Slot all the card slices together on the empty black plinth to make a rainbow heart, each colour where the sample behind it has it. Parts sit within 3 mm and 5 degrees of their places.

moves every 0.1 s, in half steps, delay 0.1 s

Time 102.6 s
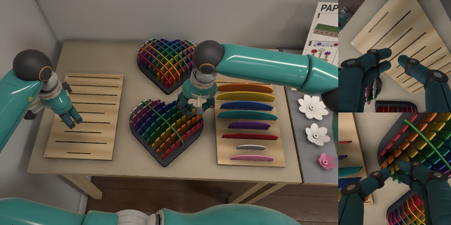C562 R526673346495600499402495519010t500486646i512513647m488513647e601618326 L433671335500600500431500572010t500514646i512487646m488487647e405633268

R587500514499590496500
R587500512501590496500
R587500512502590498500
R587500514502590500500e572482479
R585502512502588500500e567482476
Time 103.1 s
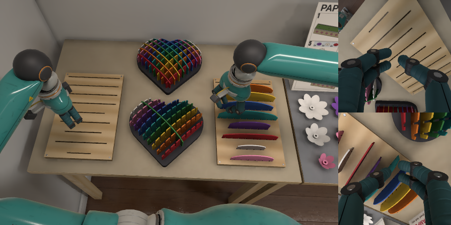C562 R550673349497600504451495587010t500486646i512513647m488513647e622613322 L433671335500600500431500572010t500514646i512487646m488487647e405633268

R576506511504586499500e557488477
R566514509504578499500e546494481
R543528506502546500500e531504489
R521538503
R506526501
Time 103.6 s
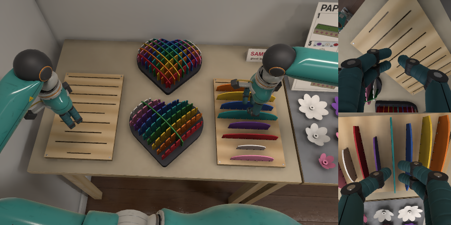C562 R565679351500600506502494600010t500486646i512513647m488513647e633613318 L433671334500600500431500572010t500514646i512487646m488487647e405633268

R502506500500500500500
R500500500
hold
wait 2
R500512500
R500524500500500502500
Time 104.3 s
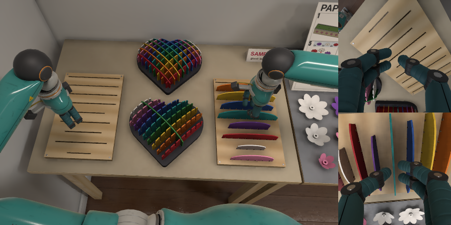C562 R565680352500600506503494600010t500486646i512513647m488513647e634614319 L433671335500600500431500572010t500514646i512487646m488487647e405633268

R500528500
R500522500
R498512498
hold
hold
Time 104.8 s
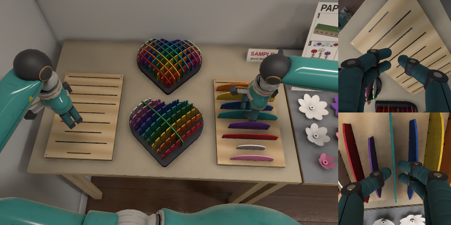C562 R565686352499600506503494600010t500486646i512513647m488513647e634617319 L433671335500600500431500572010t500514646i512487646m488487647e405633268

hold
Rt500505500i500495500m500495500
hold
Rt500505500i500495500m500495500
Rt500505500i500495500m500494500
Rt500501499i500499499m500499499
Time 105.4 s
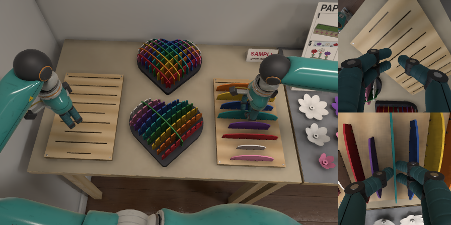C562 R565686351499600506503494600000t500491646i512508647m488508647e634617319 L433671335500600500431500572010t500514646i512487646m488487647e405633268

Rt500508496i500494497m500494497
R500492500t500516491i500488494m500488494
R500476500t500521488i500485492m500484492
R500450502t500519489i500485493
R500422502e498462486
R492414499500492500500e490458487
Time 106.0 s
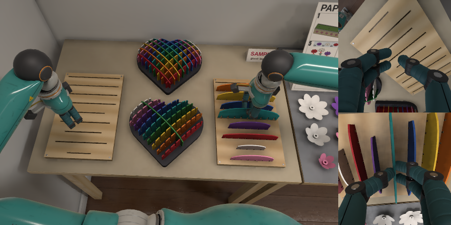C562 R565678352499600506503494600000t500493644i512507646m488507646e634612318 L433671335500600500431500572010t500514646i512487646m488487647e405633269

R475420498500476500500e479468495
R455444496500452500500e465484507
R434472493500426500500e452498517
R422492491500412500500e443508523
R418500492500408500500e439516523
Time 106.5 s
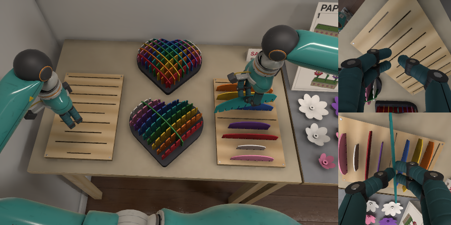C562 R553662350496600506459493591000t500493644i512507646m488507646e623608320 L433671335500600500431500572010t500514646i512487646m488487647e405633268

R418502492500408502500e436518521
R418500492500408502500e432516518
R416500492502408502500
R416500490500406502500
R416500490500406502500
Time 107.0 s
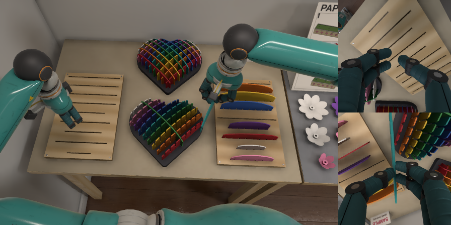C562 R530662348492600501404492526000t500493644i512507646m488507646e603613325 L433671335500600500431500572010t500514646i512487646m488487647e405633269

R416500492502408502500e413512499
R418500492502410502500e410512493
R420500491500412500500e409510483
R434506493500426500500
R459512496502452502500
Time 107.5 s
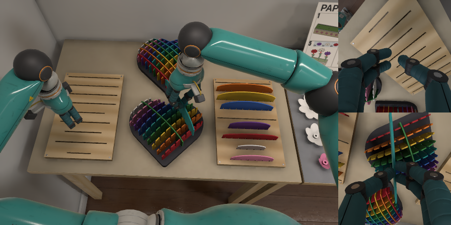C562 R507663345494600494417492445000t500493644i512507646m488507646e579617322 L433671335500600500431500572010t500514646i512487646m488487647e405633269

R479512497502476502500
R494506499500490502500
hold
hold
hold
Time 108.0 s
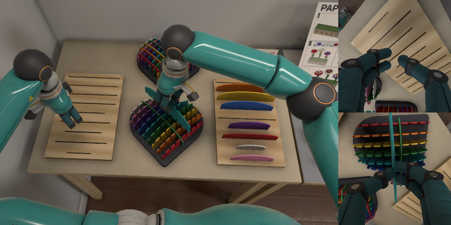C562 R503664344494600494428491431000t500493644i512507646m488507646e576619322 L433671335500600500431500572010t500514646i512487646m488487647e405633269

R500506500
R500512500
R500518500500500502500
R500522500
R502522500
R500522500
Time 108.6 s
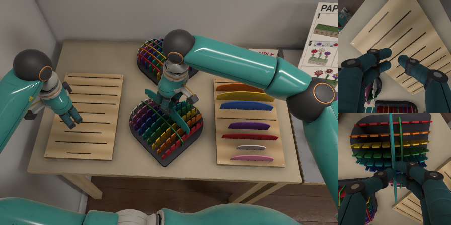C562 R503669344493600494428491431000t500493644i512507646m488507646e578621323 L433671335500600500431500572010t500514646i512487646m488487647e405633269

R500522500
R500524500
R500524500
R500524500
R500522500
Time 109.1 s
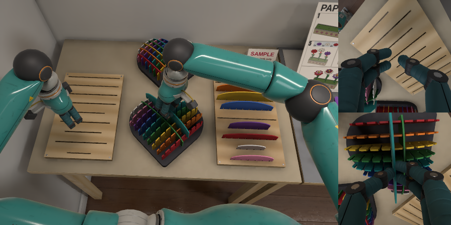C562 R503675344493600494428491431000t500493644i512507646m488507646e578625324 L433671335500600500431500572010t500514646i512487646m488487647e405633269

R500520500
R500514500
R500506500
hold
hold
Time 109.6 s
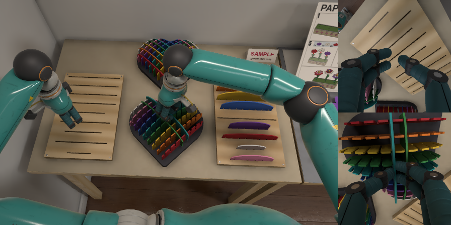C562 R503679345493600494428491431000t500493644i512507646m488507646e579627324 L433671335500600500431500572010t500514646i512487646m488487647e405633269

Rt500509496i500492497m500492497
Rt500499500i500499500m500499500
Rt500499500i500501500m500501500
Rt500498500i500503500m500503500
Rt500498499i500503499m500503499
hold
Ri500502500m500502500
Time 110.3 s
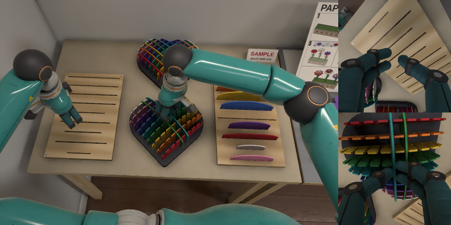C562 R503679345493600494428491431004t500489644i512510646m488510646e579627324 L433671335500600500431500572010t500514646i512487646m488487647e405633269

Rt500498501m500502501
Rt500498501i500502501
Rt500498501
Rm500501500
hold
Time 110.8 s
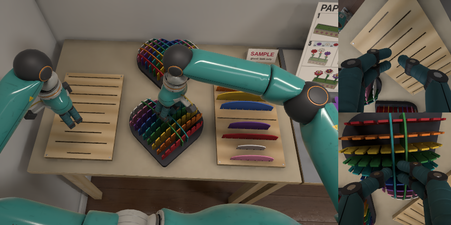C562 R503679345493600494428491431008t500487645i512512646m488512647e579627324 L433671335500600500431500572010t500514646i512487646m488487647e405633269

hold
Rt500499500
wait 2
R506482497500504500500
R517466493500512498500e516474500
R542470482499540496500e549466505
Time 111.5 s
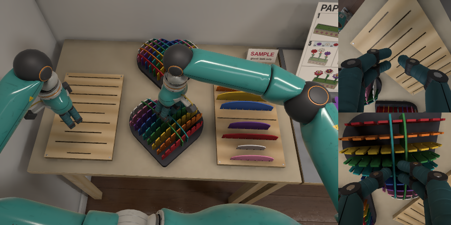C562 R504676344493600494426491433009t500486645i512512646m488513647e580624325 L433671335500600500431500572010t500514646i512487646m488487647e405633268

R568486470499572496500
R586496463499588494500
R589496461499592494500
R591500458499592494500e590470495
R591500458499594496500e591464487
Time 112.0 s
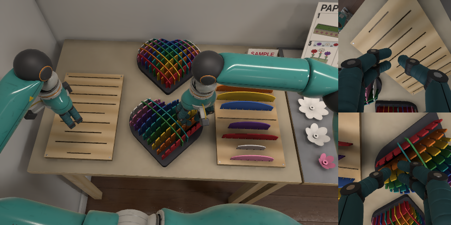C562 R525673335495600499400495498009t500486645i512512646m488513647e605617326 L433671335500600500431500572010t500514646i512487646m488487647e405633269

R591500460499594496500
R591500460500594498500
R589500459500594498500
R591500458502594498500e579466462
R591500460502594500500
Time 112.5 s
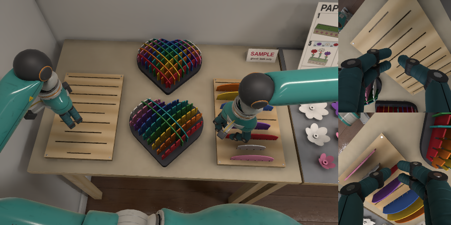C562 R550673324497600503436496577009t500486645i512512646m488513647e629608318 L433671335500600500431500572010t500514646i512487646m488487647e405633268

R587502461502590502500
R572516467502576500500
R555534474500558500500
R530544485500534500500
R509544495e501512506
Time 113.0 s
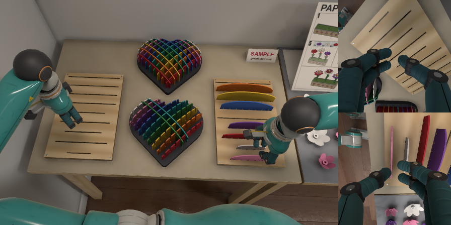C562 R570678315500600506501494600009t500486645i512512646m488513647e644608310 L433671335500600500431500572010t500514646i512487646m488487647e405633268

R500528500
hold
hold
R500500500
R498502500
R498510500
